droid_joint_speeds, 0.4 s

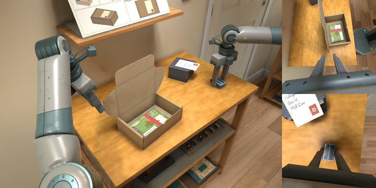R joints 114 69 -111 103 -82 89 -127, 547 -476 19, 0 0 -100, -34 -94 0, 47. L joints 96 26 -64 64 99 -106 -51, 721 157 181, -2 -34 -94, -100 8 0, 36. Torso joints 530. Base. Camera 224 455 668, 54 -57 -62, -74 -67 -3

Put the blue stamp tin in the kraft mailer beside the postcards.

[0.08, -0.32, 0.02, 0.09, 0.19, -0.02, 0.28, 0.71, 0.03, 0.01, -0.06, 0.00, 0.04, 0.03, -0.01, 0.72, -0.001, 0.000, 0.000, 0.000]
